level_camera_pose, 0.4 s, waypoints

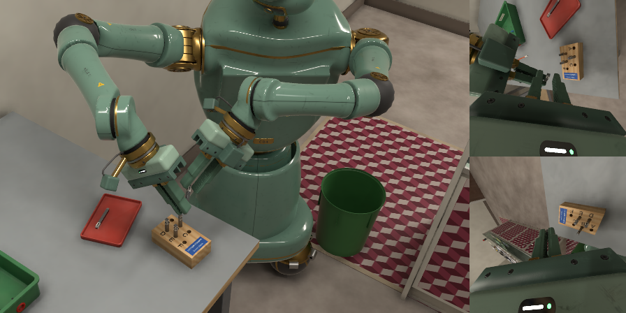R -50 787 742, 56 80 -22, -72 60 34, 5. L -32 768 785, -58 74 -36, 69 67 27, 20. Camera 934, 4 66 75, 100 -6 0
R487697435556580478428560534005 L492692446442574464569567527020

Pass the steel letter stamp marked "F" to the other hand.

R487697435555580478427560534000 L491693445442573464569567527020
